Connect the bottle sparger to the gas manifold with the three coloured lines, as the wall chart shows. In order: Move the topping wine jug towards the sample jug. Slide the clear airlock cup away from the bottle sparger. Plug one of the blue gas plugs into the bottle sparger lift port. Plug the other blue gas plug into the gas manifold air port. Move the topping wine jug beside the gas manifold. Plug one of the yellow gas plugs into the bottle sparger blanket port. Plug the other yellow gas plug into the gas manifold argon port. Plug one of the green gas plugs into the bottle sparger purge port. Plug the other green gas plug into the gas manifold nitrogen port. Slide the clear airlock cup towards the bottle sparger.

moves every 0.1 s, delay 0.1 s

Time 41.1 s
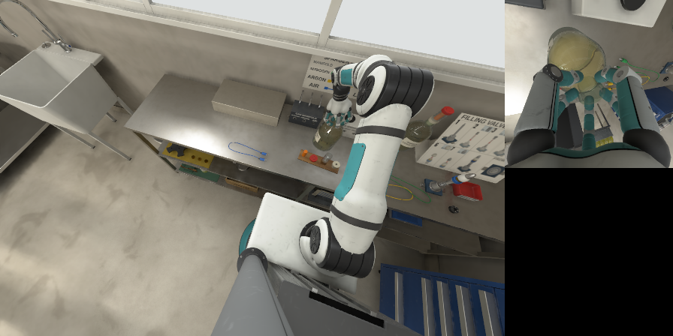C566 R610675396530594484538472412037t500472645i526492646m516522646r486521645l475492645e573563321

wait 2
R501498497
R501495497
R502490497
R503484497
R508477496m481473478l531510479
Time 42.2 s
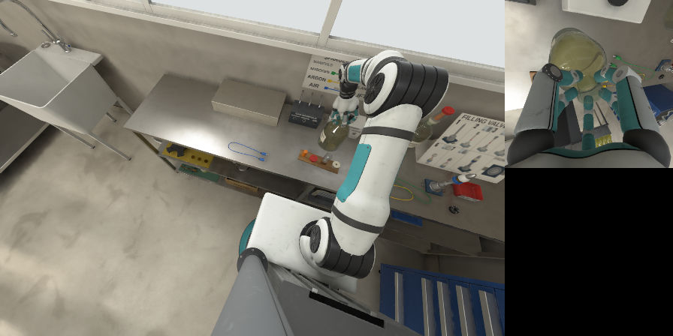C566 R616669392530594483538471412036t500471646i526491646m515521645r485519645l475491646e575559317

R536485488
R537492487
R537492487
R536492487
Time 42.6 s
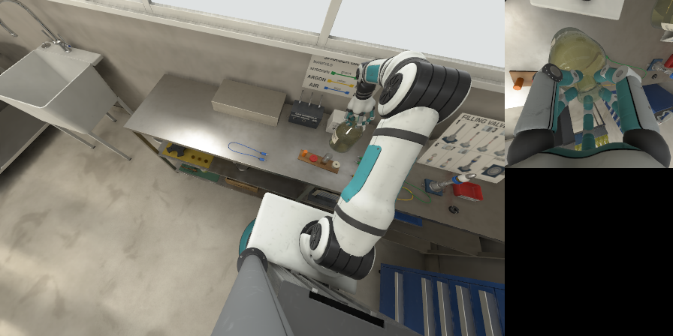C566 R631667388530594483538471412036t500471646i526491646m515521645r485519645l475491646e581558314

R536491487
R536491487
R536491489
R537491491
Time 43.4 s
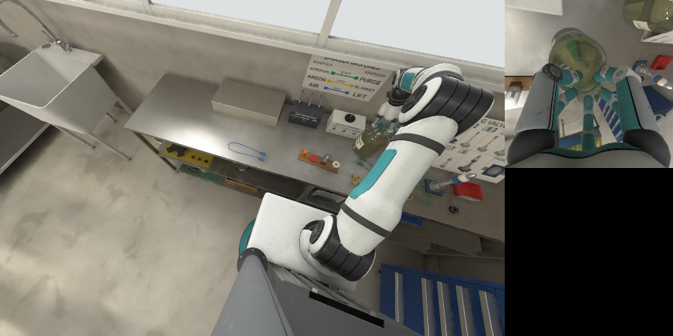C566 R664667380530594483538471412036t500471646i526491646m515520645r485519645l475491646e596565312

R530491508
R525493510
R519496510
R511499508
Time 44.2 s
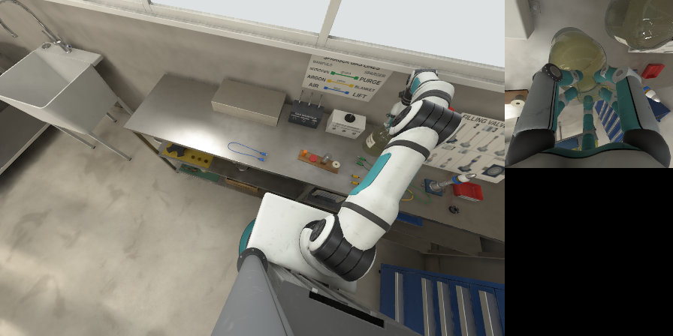C566 R681673386530594483538471412036t500471646i526491646m515520645r485519645l475490646e605583316

R497497500
R497497500
R498505499t500519491i475508486m485480486r515481486l524509486
Rt500506497i491503496m495492496r505493496l509503496
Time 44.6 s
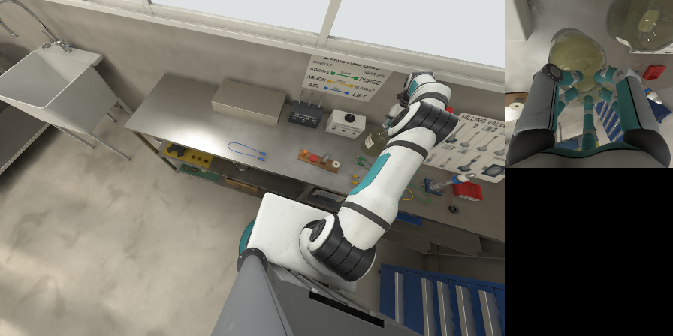C566 R681675386530594483538472412036t500472646i526491646m515521645r485519645l475491645e605585317

Rt500499500i500499500m500499500r499499500l500499500
R497502499t500498500m499499499r499499499l499498500
Ri500499499r499499499
Rt500498500m499499498l499499500
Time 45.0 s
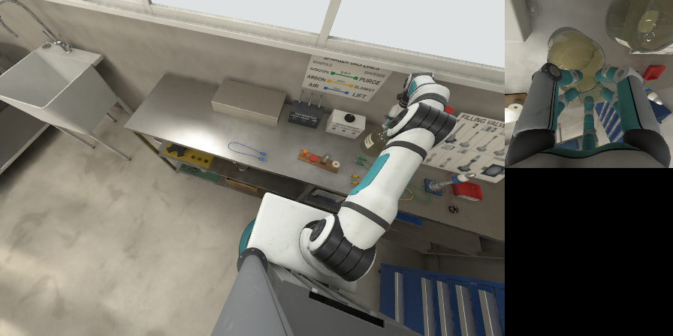C566 R682675387531594483538472412041t500471645i528491647m517524647r484522646l473491646e606586318

Rt500497500i502499499m501499498r499500499l497499500
Rt500493501i507497501m504504499r495505500l493498501
Rt500491501i510497501m507506499r493509500l490497501
Rm507507499r493510500l492498501
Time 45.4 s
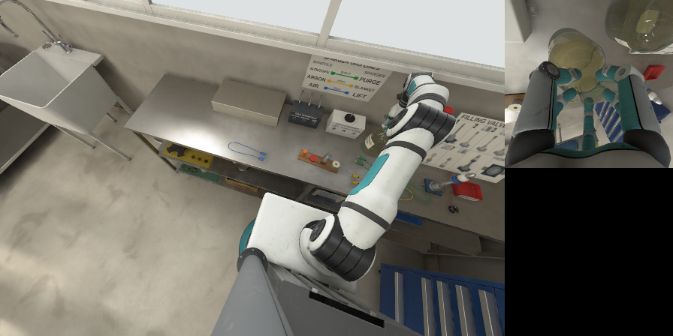C566 R682675387531593483538471412049t500467645i530490646m519527646r482525646l471490646e606586318

Rr497506500
Rm501502500r499502500
Rm499499501
Rl499500500
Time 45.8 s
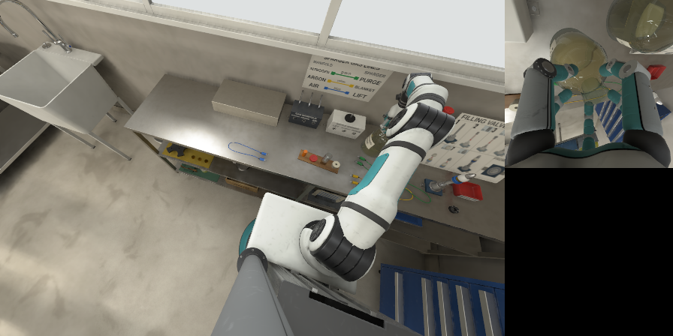C566 R682676387531593483538471412066t500460646i538488647m525534646r476533646l463488647e606586318

hold
hold
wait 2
R498499498
hold
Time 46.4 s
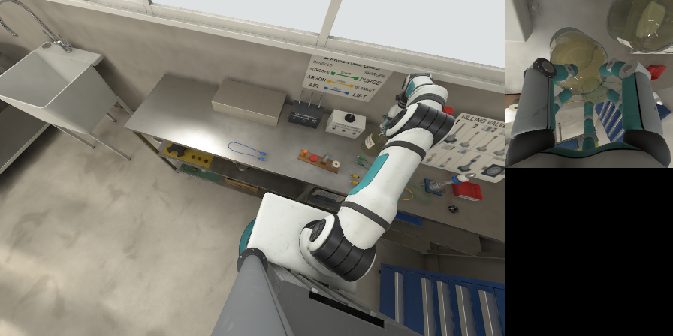C566 R682676387531593483538471412064t500460646i538488647m524532647r476533646l462488647e606586318

hold
hold
R500485499t500499500i501500500m500501500l499500500
R498471499
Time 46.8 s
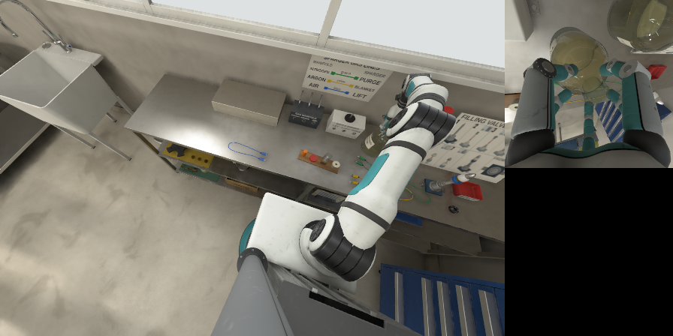C566 R681676386531593483538471412064t500460646i538488647m524532647r476533646l462488647e606586318

R492464497500498499500
R482468493499496498500
R469483489499495497500
R458500486499494497500
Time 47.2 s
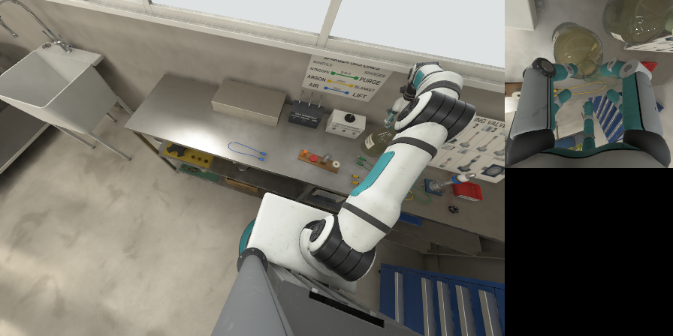C566 R677663385534593484541470414065t500459646i539488647m524533647r476533646l462488647e602575315

R452510485499495498500
R451512485499496498500
R452514484499496498500
R453515484499496499500
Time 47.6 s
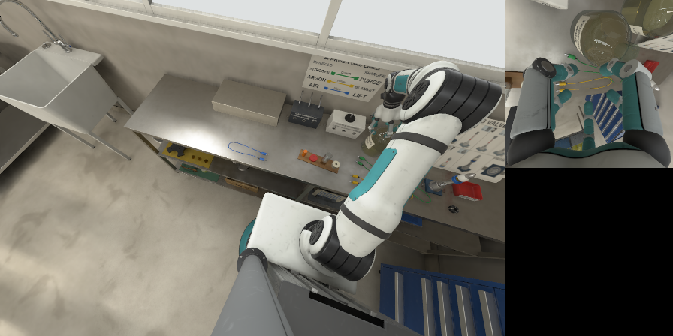C566 R657667378539591485546467418065t500459646i539488647m524533647r476533646l461488647e592559311

R453516484499496499500
R453517484499496499500
R453518484499496499500
R454518485499496498500
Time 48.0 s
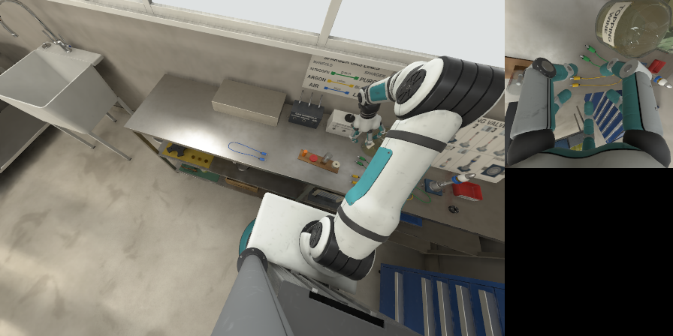C566 R637674372542590487550465421065t500459646i539488647m524533647r476533646l461488647e583552309

R455519485499496498500
R456520485499496499500
R459521485499496499500
R463520487499496498500
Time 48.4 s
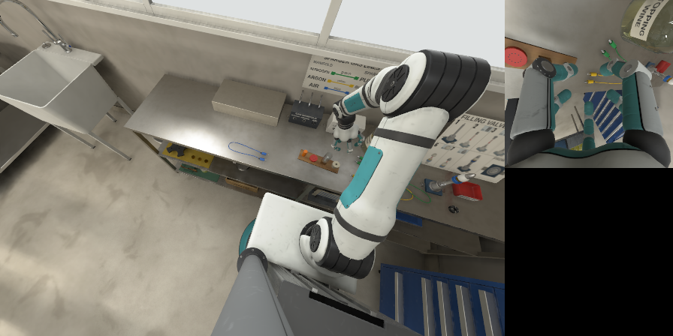C566 R618683365545588488554462425065t500459646i539488647m524533647r476533646l461488647e574550309

R471519490500496498500
R480517492500496498500
R490511495500497499500
hold
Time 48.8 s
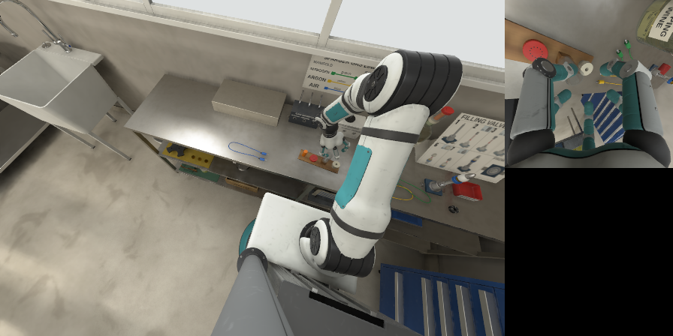C566 R607691361549587490557460428065t500459646i539488647m524533647r476533646l461488647e568551312

hold
R501499499
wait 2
R501499499
R502499499
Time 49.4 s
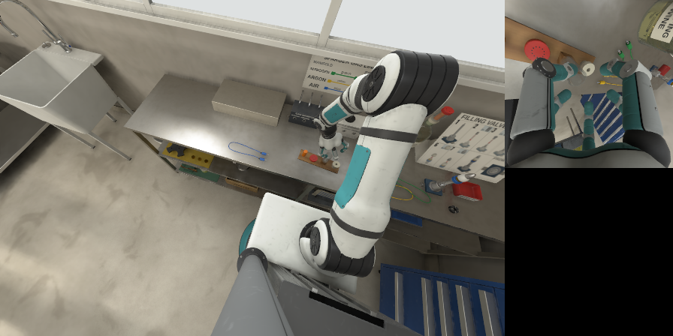C566 R607692362549587491557460429065t500459646i539488647m524533647r476533646l461488647e568552312

hold
hold
hold
R499505497
R498511496
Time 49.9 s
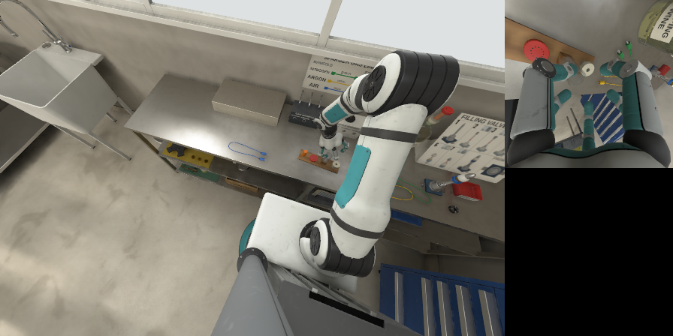C566 R607691362549587491557460429065t500459646i539488647m524533647r476533646l461488647e568552312

R498518495
R498522495
R499524496
R500523498
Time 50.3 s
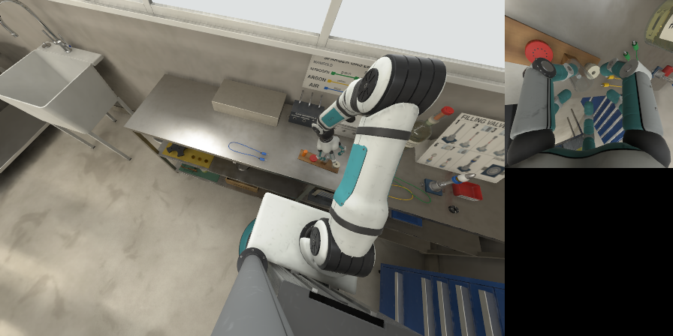C566 R606699360549587490557460429065t500459646i539488647m524533647r476533646l461488647e568556316

R500518499
R501512499
R501505499
hold
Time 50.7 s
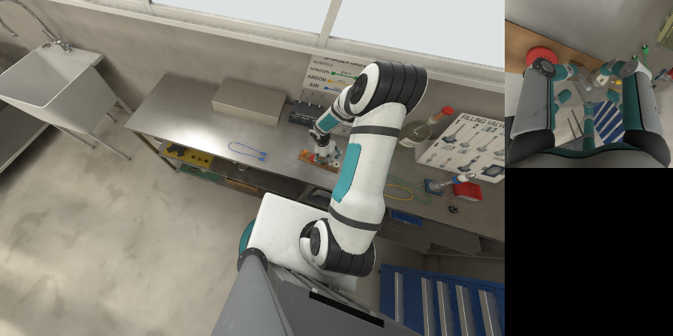C566 R606707360549587490557460429065t500459646i539488647m524533647r476533646l461488647e569561320

hold
Rt500501500i498500500m499499500l502501500
Rt500505500i495502500m497496500r502497500l505502500
Rt500508500i492503500m495493500r505494500l508503500
Rt500510500i490503500m494491500r506492500l510503500
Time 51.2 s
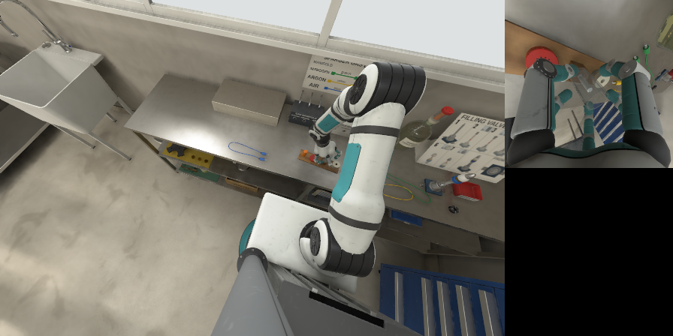C566 R606707360549587491557460429061t500462646i536488647m522531647r477532646l464489647e569562321

Rt500511500i489503500m493490500r506491500l511503500
Rt500511500i488504500m493490500r506491500l512503500
Rt500503501i495502500m497496500r507491501l505502500
Rt500497499i497501499m500500499r503497500l501500499
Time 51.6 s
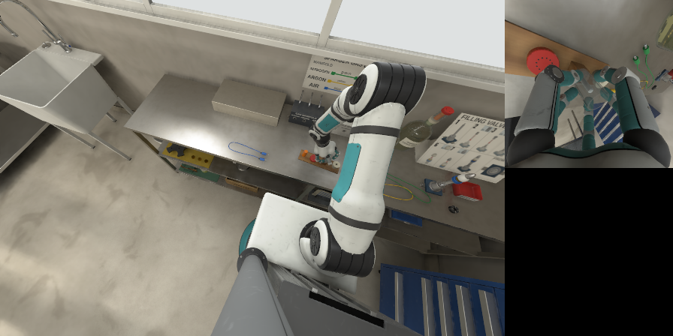C566 R606707360549587491557460429039t500472647i525492647m516523648r484522646l474492648e569562321

Rt500504499i496501499m497495498r501500500l505501498
Rt500509497i491503496m494491496r502497497l510503496
Rt500509498m493491496r503495497
Ri491503496r504494496l510503496
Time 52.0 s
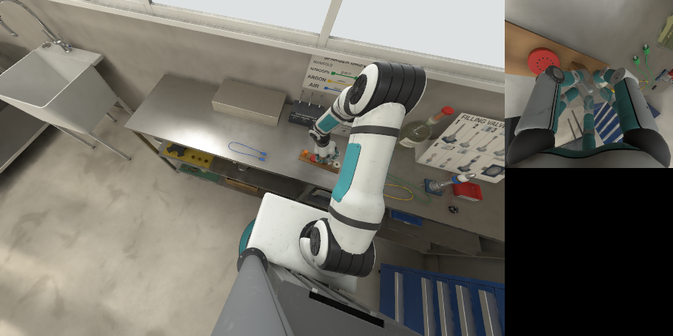C566 R606707360549587491557460429037t500473647i524492647m516522648r485521647l474493647e569562321

Ri492502497r504495497l510502496
hold
Rr504496498
R500500498
R500500497
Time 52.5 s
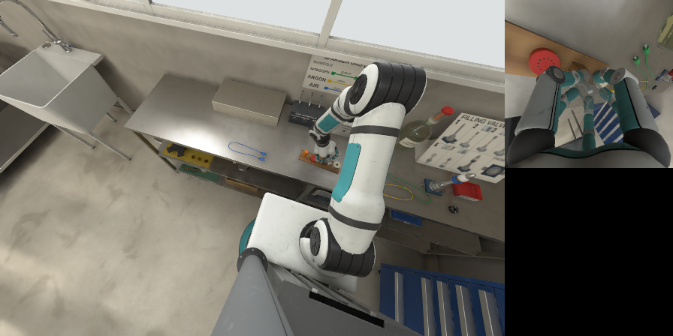C566 R606707360549587491557460429037t500473647i524492647m516522647r485520646l474493647e569562321

R500499494
R500499490
R499500485
R498500481
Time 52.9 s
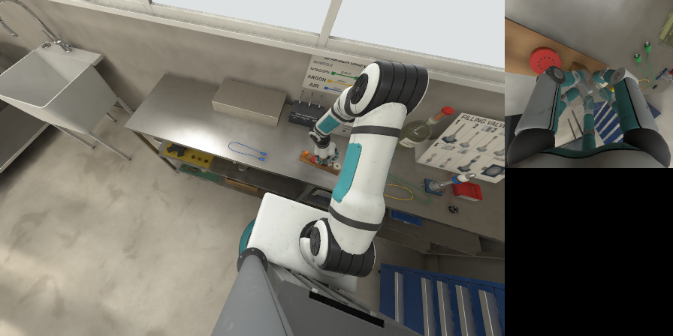C566 R606707357549587491557460429037t500473647i524493647m516522647r485521646l475493647e569561320

R498499479
R498500478
R498500477
R498500477
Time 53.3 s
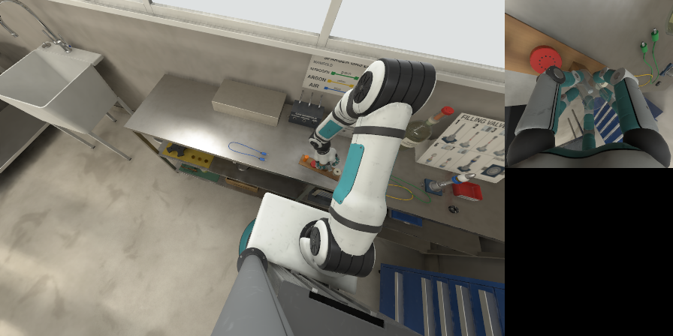C566 R605707349549587491557460428037t500473647i524493647m516522647r485521646l475493647e569558318

R499500478
R499500481
R499500483
R499500488
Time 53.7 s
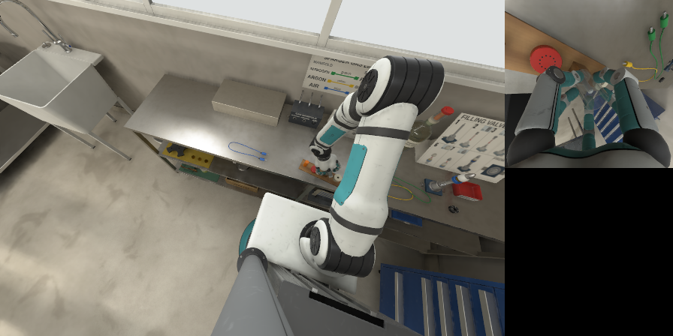C566 R604707341549587491557460428037t500473647i524493647m516522647r485521646l475493647e569556316

R500500492t500505498i494502498m496494498r502497499l507502498
R500500496t500502499i498501499m499498499r501499499l503501499
Rt500499500i500499500m500500499r500501500l499500500
Ri501499500m500500499
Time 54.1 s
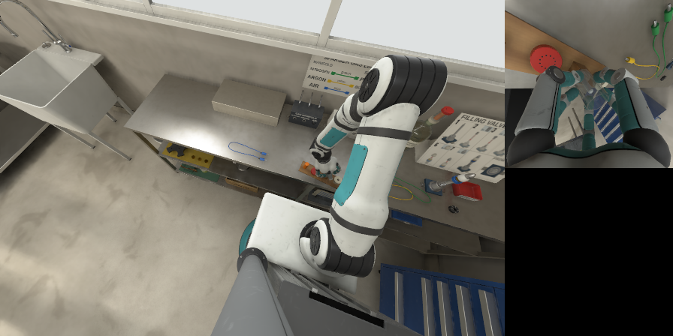C566 R604707338549587491557460428039t500473647i525493647m516523648r485521646l474493648e569555316

Rt500499500m500500499r499501500l499499500
Rt500499500i501500500m500501500l499499500
R501499499t500497500i503499500m502502500r498502500l497499500
Rt500493499i507498499m504505500r496505500l494498499
Rt500491499i509497499m505506499r494508500l492497499
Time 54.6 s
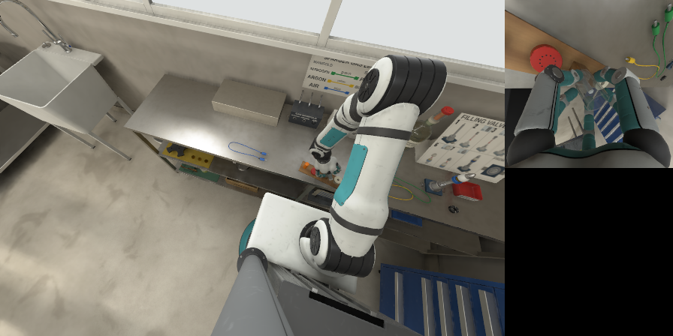C566 R604707338549587491557460429042t500471647i526492648m517525647r484522646l472492648e569555316

Rt500492499i509497499m505506499r494508500l492497499
Rt500495500m503504500
Rt500498500
hold
